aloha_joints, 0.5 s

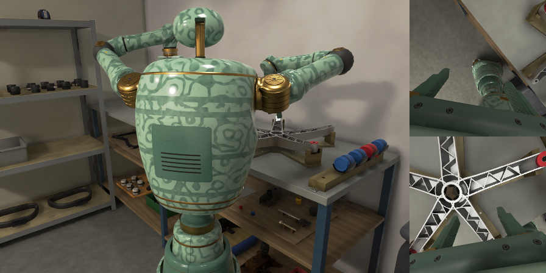R joints 124 49 -110 117 -116 105 -88, 452 -238 190, 8 -12 -99, -87 -50 -1, 76. L joints 134 51 -96 113 164 -126 106, 402 224 323, 0 0 -100, -3 -100 0, 110. Torso joints 299. Base. Camera -920 -275 495, 92 24 -29, 25 -97 -2
[2.342, 0.886, -1.673, 1.972, 2.857, -2.198, 1.857, 1.00, 2.165, 0.851, -1.912, 2.038, -2.023, 1.838, -1.537, 0.69, 0.299, 0.000, 0.000, 0.000]

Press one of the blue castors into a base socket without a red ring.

[2.342, 0.886, -1.673, 1.972, 2.857, -2.199, 1.858, 1.00, 2.246, 1.259, -1.975, 2.254, -2.101, 1.964, -1.384, 0.69, 0.299, 0.000, 0.000, 0.000]
